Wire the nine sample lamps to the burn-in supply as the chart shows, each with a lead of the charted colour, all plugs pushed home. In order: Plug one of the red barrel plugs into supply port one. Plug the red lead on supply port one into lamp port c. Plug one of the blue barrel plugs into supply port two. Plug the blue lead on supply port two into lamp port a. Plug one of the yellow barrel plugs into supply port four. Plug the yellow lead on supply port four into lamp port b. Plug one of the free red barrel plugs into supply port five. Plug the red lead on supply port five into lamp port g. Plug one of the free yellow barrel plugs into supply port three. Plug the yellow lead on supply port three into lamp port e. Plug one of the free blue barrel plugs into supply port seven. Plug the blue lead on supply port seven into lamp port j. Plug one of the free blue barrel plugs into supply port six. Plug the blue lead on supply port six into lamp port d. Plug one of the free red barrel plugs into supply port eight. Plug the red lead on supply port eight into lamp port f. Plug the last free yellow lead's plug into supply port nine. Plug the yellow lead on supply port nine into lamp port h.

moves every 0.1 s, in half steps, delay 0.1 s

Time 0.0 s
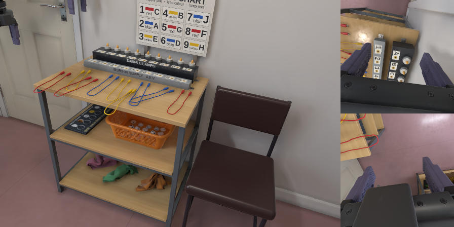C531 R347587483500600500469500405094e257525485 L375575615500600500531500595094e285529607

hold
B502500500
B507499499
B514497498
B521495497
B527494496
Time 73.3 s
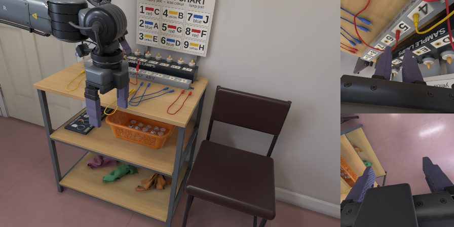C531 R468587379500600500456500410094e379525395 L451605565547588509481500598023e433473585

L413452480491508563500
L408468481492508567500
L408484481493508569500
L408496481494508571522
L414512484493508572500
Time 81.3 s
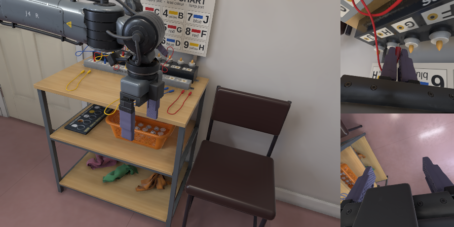C531 R488587370500600500455500410094e399525386 L501611578563571532455500589010e452486571

hold
L499506498
hold
hold
L500500500
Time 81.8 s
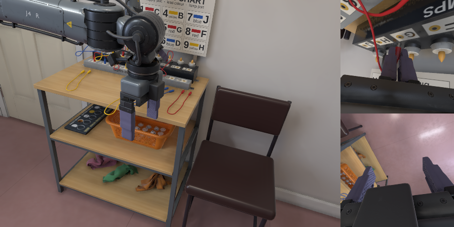C531 R488587370500600500455500410094e399525386 L501616578563571532455500589010e451490569

hold
hold
L500508500496500498500
L500514500493500495500
L500514500
L500510500499500498500
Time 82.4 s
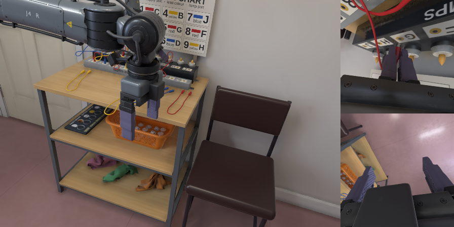C531 R488587370500600500455500410094e399525386 L502617578564571530455503589010e450492568

L500510500
L499514498
L495516497500502503500
L491520495498502504500
L489522493
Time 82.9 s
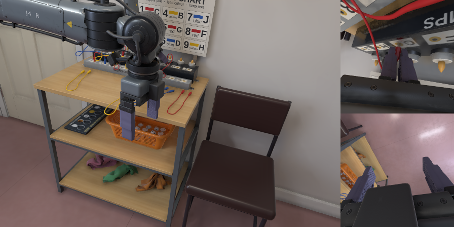C531 R488587370500600500455500410094e399525386 L502620578565570530455504589010e449495566

L490522490
L490522490498502507500
hold
L487522490
hold
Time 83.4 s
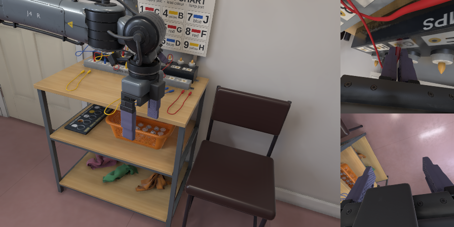C531 R489587370500600500455500410094e399525386 L502621579566570529456503590010e448496566

hold
L486524488
L486526488496502508500
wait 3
L492514493498500504500
L500504497498500501510
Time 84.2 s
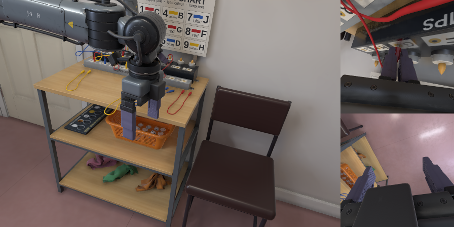C531 R489587370500600500455500410094e399525386 L502621579566569529456504590010e448497566

L502500499498500501500
hold
hold
hold
L501500502
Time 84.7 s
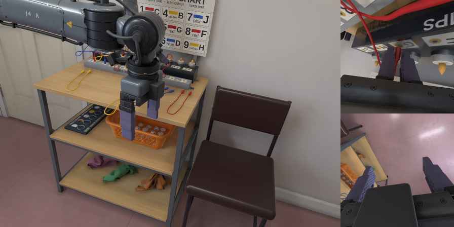C531 R488587370500600500455500410094e399525386 L502621579566569529456504590016e448496566

L501500502500500503500
L500502500496500514500
L499502498491502527500
L500498500488502533500
L499498498489500531500
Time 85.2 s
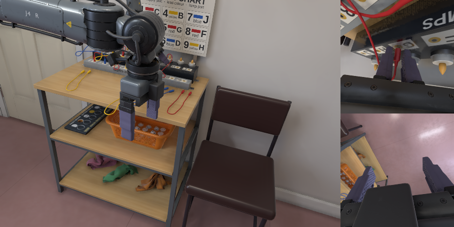C531 R488587369500600500455500410094e399525386 L502621578558577526456502590020e451492568

L496500498493500521500
hold
hold
L500502500500500500480
hold
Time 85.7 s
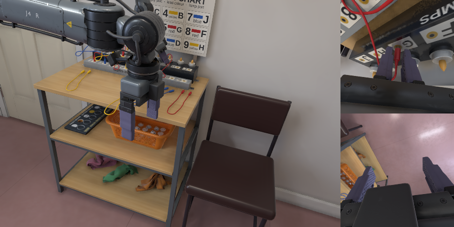C531 R488587370500600500455500410094e399525386 L502621578546586522456500590020e454486570

hold
L500500500
hold
hold
hold
hold
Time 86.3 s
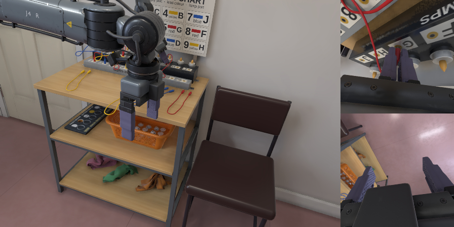C531 R488587370500600500455500410094e399525386 L502621578546586522456500590010e454486570

L499500498505500491500
L499502498509500483500
L498502497507500487500
L499504498
L495510497498500501500
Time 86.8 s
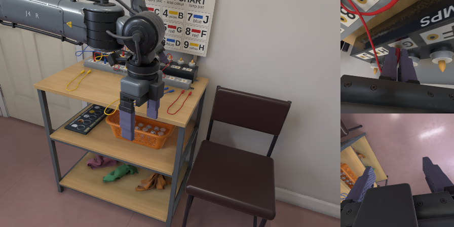C531 R488587370500600500455500410094e399525386 L501621578553580526456499590010e452489569

L492516496498502504500
L491520495
L488522494497500505500
Le507508492
hold
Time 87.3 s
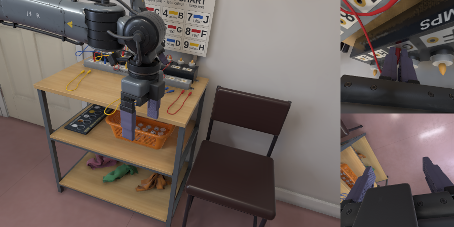C531 R489587370500600500455500410094e399525386 L501622578553581525457500590010e451491568

hold
hold
L495508497500500503500
L502502499500500500513
hold
L502500499
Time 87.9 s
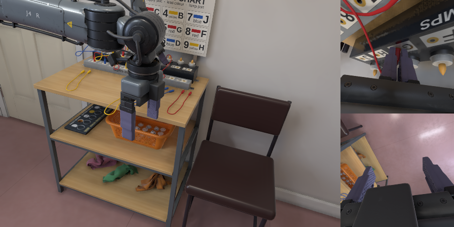C531 R488587370500600500455500410094e399525386 L501622578553581526457500590010e452490568

hold
hold
hold
L498498501
L497482500
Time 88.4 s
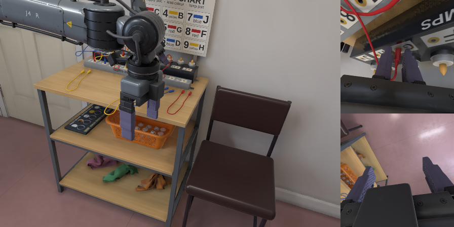C531 R488587370500600500455500410094e399525386 L501622578553581525457500590023e452490568

L493462498
L483430495501502502500
L470406491502506506500
L450400488508518517500
L431410483514530524500
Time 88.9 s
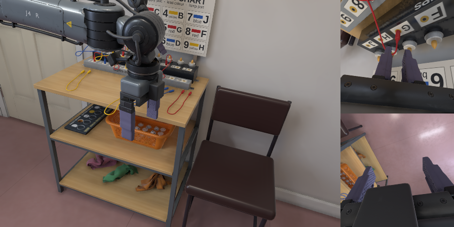C531 R488587370500600500455500410094e399525386 L496605577551582525460497592023e455475575

L413430480519540534500
L397452476524546540500
L390472477528550542500
L386486475529552543500
L386500475529552541500
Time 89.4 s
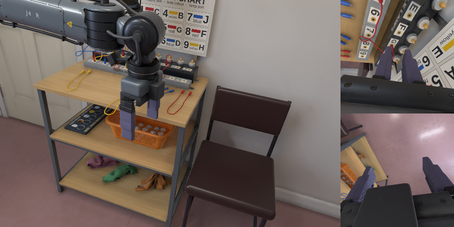C531 R488587370500600500455500410094e399525386 L469589571531591528506469595023e457453578

L386508475531550539500
L387518472534550540500
L391522471534550540500
L389528473533550538500
L391534474535548538500
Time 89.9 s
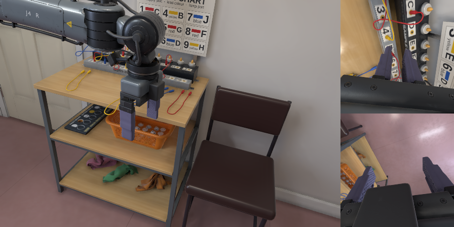C531 R488587370500600500455500410094e399525386 L441592565516589543557456569023e455464578

L396540475538548539500
L405544473537548537523
L406550477537546537500
L410556479540544537500
L420564482541542539500
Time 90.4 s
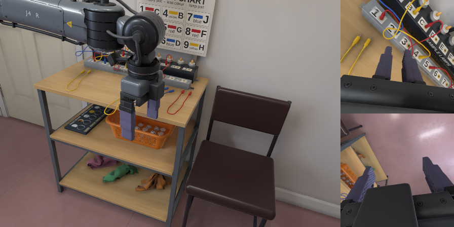C531 R488587370500600500455500410094e399525386 L411605558512572569595471513023e438496570

L431570483537540537500
L452568487529530528500
L475562491520520520500
L490548497511512511500
L497532500
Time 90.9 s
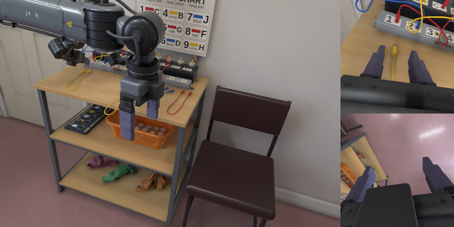C531 R488587369500600500455500410094e399525386 L397623555518553583598499479046e420520547

L500514500
L501504502
hold
L500500500
hold
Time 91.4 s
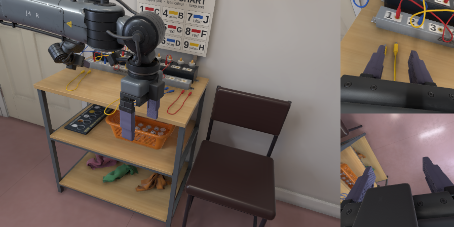C531 R488587370500600500455500410094e399525386 L396626555518553583598499479046e419523542

hold
L500500500
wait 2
L506506513498498501475
L509514528497496502500
L512526541492494503500
L510538545488492501500
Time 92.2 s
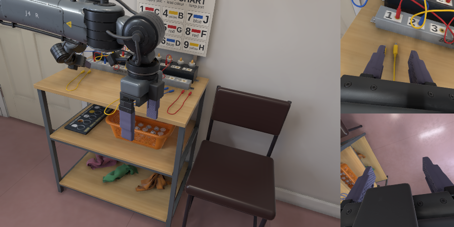C531 R488587370500600500455500410094e399525386 L398628558517554583598500480046e421523543

L508542537493494501500
L505540522496496501500
L501530507
L501518504
L501510502
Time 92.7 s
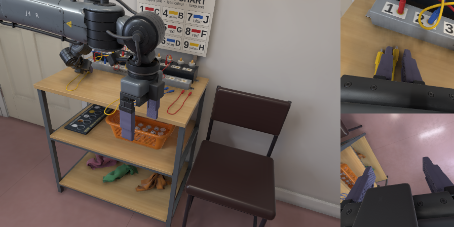C531 R488587369500600500455500410094e399525386 L399638566513559580599500485021e424524539

hold
hold
L500500500500500500479
hold
hold
hold
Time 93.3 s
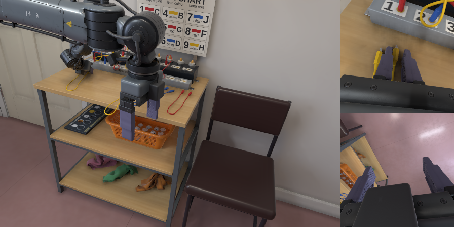C531 R488587370500600500455500410094e399525386 L400639566512559580599500485014e423525538

L500500500
hold
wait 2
L500488500499498498500e510496510
L504474502495494497500
L517460505487484487500
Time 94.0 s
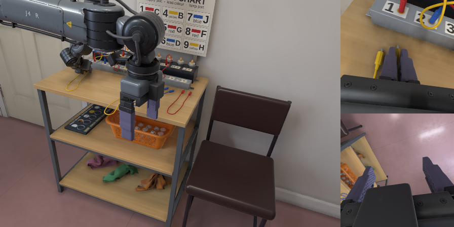C531 R488587369500600500455500410094e399525386 L399637566512560579599499486010e424524539

L525448506480470478500
L535442506471460469500
L543442507466456463500
L543444507465452462500
L541446506462452461500
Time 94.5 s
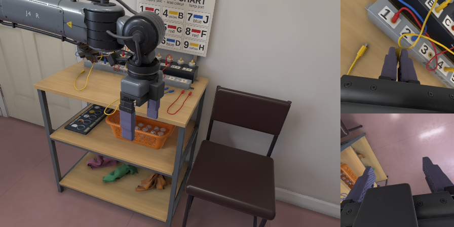C531 R488587370500600500455500410094e399525386 L408622567506576565594474522010e437507561

L540452509463452460500
L540454512465452459500
L539458510465454459500
L537460512464454457500
L537464514464454457500
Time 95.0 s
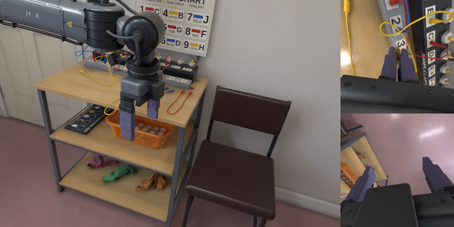C531 R488587370500600500455500410094e399525386 L418610569512590542564461566010e448484574

L535468516465456456500
L532476515464456454500
L528484516464456454500
L525494519464456454500
L522510518465458456500
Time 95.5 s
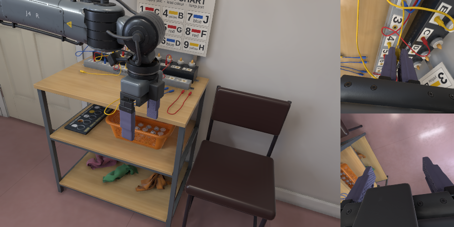C531 R488587370500600500455500410094e399525386 L428603574538590519508476597010e444479577

L518542516470464462500e446572476
L513570513476472470500
L509578505486484483500
L501572504495494494500
L501552502
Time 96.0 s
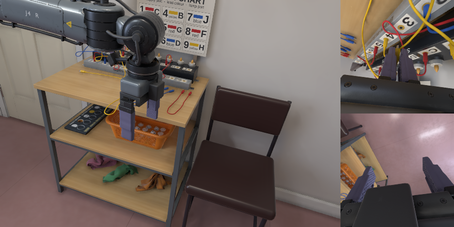C531 R488587369500600500455500410094e399525386 L431618577558581512480500598010e430496571

L500532500
L500514500
hold
hold
L501500502
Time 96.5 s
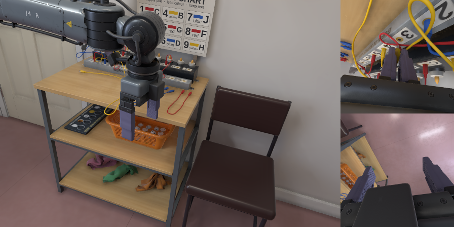C531 R488587370500600500455500410094e399525386 L431624577558581512480500598010e425502568

hold
hold
L490506500
L480512500502500499500
L478514497
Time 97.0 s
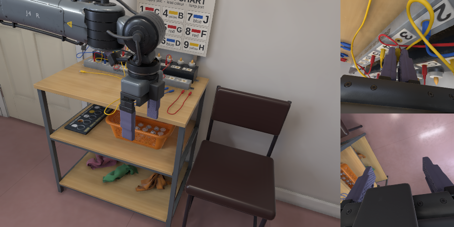C531 R488587370500600500455500410094e399525386 L430625577558581512480500598010e425502567

L487514493
L505510483
L520504477
L533500490
L535500508e525494503
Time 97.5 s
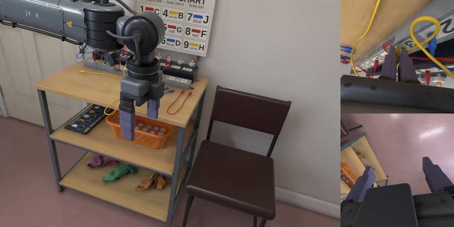C531 R488587369500600500455500410094e399525386 L431627574558580512480500598010e422505565

L523500525e515496503
L507500535e498498504
L482498529e484502500
L470498516e479506496
L472500497
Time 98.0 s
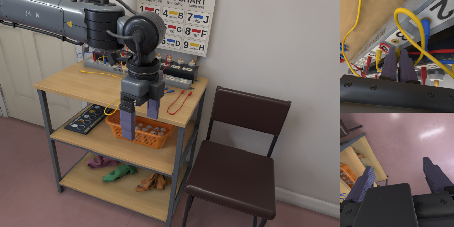C531 R488587370500600500455500410094e399525386 L432627580558581512480500598010e424504566

L484500482
L499500483
L510502490
L510500497
L507500499
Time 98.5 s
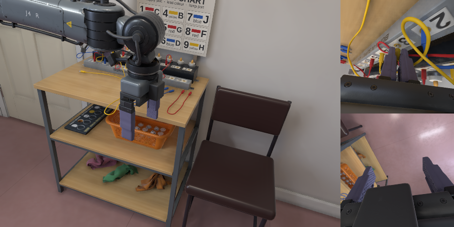C531 R488587370500600500455500410094e399525386 L431627577558580512480500598010e423505565

L504504499
L502508499
hold
L499504498
hold
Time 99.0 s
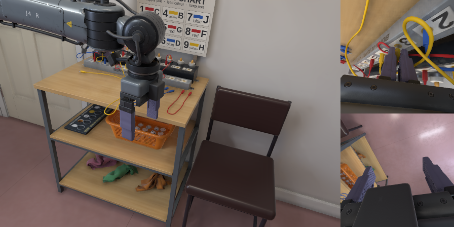C531 R488587370500600500455500410094e399525386 L431628577558580512480500598010e423505565

hold
hold
L498510497
L495516497498500504500
L495518497
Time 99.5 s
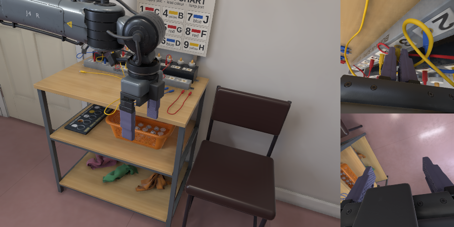C531 R488587370500600500455500410094e399525386 L431628577559580512480500598010e422506564

L493518495
L493516495
hold
hold
hold
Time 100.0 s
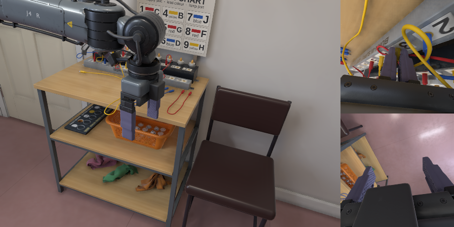C531 R488587370500600500455500410094e399525386 L431630577559580512480500598010e421507563

hold
L498506497500500503500
L500502500500500500513
hold
L502500499
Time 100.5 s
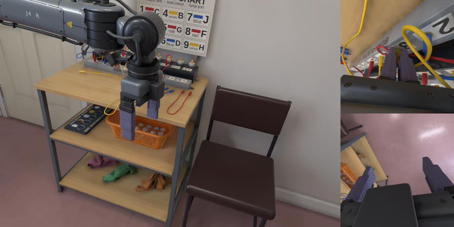C531 R488587370500600500455500410094e399525386 L431630577559580512480500598010e421507563

hold
hold
hold
L498498501
L496484501
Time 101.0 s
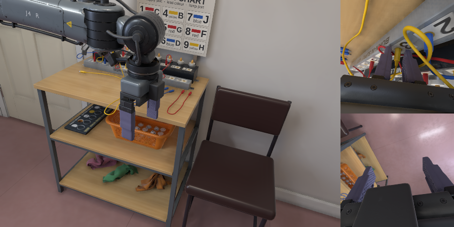C531 R488587370500600500455500410094e399525386 L431630577559580512480500598023e421507564

L490464500
L484434500502502506500e540452537
L482410499503506513500e560428550
L488406501507512525500e576406552
L491414502508518539500
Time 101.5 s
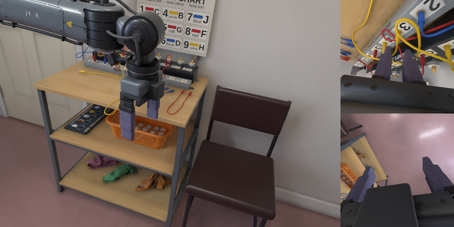C531 R488587370500600500455500410094e399525386 L428613577552584512483496598023e430496572

L492426499510522551500
L488442494513524559500
L482458486511522560500
L479472483509518557500
L474486483508514555500
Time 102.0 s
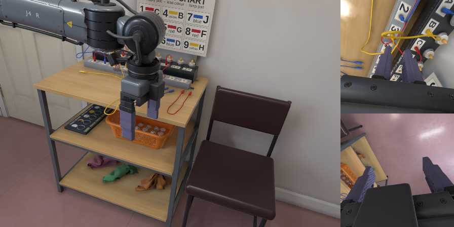C531 R488587370500600500455500410094e399525386 L424597575509598517508482598023e452464579

L470496478508512555500
L463506473509512557500
L457518468507510561522
L447540462505508565500
L442562459504506566500
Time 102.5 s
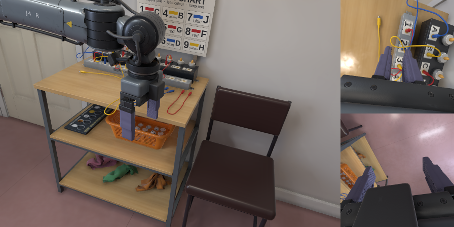C531 R488587370500600500455500410094e399525386 L413598568461588526528485595023e456464577

L451582460500504558500
L464592467497502545500
L478586479497500528500e493614417
L490574490498500514500
L500554497499500506500
